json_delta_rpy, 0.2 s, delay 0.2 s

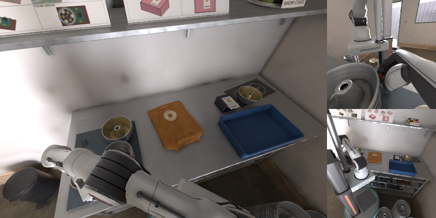R 38 445 929, 41 -50 -76, -61 -77 18, 7, tips 21 51 176, 33 80 178, 9 80 180, -15 61 79, -31 60 72. Base. Head 26 50. Camera 8 194 1645, 58 28 -77, 44 -90 0

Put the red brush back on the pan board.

{"arm": {"position": {"x": 0.3, "y": -0.5, "z": -14.2}, "grip": 0.00}}
